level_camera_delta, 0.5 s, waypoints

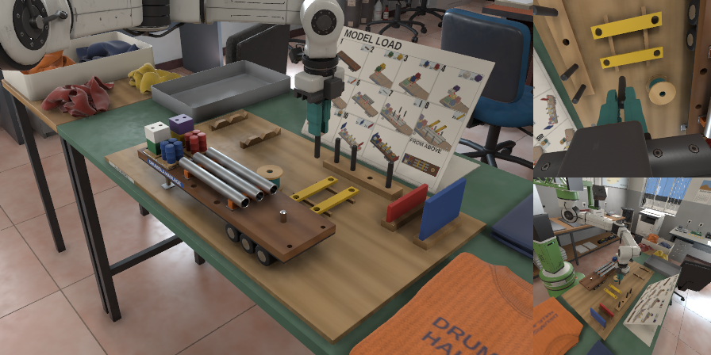R 99 447 947, 1 100 1, -76 1 -65, 11. Base. Camera 606, -1 51 86, 100 2 0

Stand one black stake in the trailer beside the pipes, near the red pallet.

R328480483499500501490 B500500500
